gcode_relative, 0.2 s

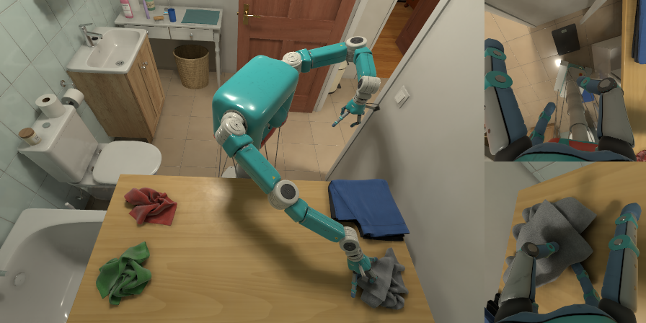R 763 -374 871, 69 -15 -71, -69 14 -71, 32, tips 0 -22 123, 93 0 112, 0 23 123, -94 0 111. L 417 210 1060, 0 0 -100, 87 -49 0, 50, tips 0 32 123, 96 0 108, 0 -32 123, -96 0 108. Base. Camera 393 -787 1881, -28 50 -82, 84 54 4

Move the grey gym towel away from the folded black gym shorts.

T1 G91 G1 X0.0 Y0.0 Z0.0 A0.0 B0.0 C0.0 S24.5
T1 M100 (thumb) 0.0 4.3 0.0
T1 M100 (middle) 0.0 -2.9 0.0
